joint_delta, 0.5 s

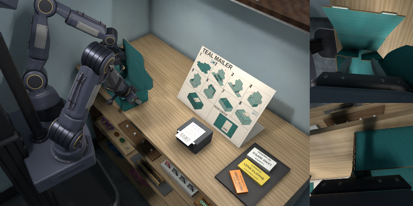R joints -27 36 -1 123 -98 29 113, 459 -67 25, 55 1 -83, 0 100 1, 10. L joints -12 28 3 102 -25 57 -59, 447 141 81, 1 0 -100, 100 2 1, 59. Torso joints 451. Base. Camera -42 -977 1043, 39 59 -71, 83 -56 -1

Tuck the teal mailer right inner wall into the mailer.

R500502507511456520544498 L497485507489511531492499 T499 B500500500
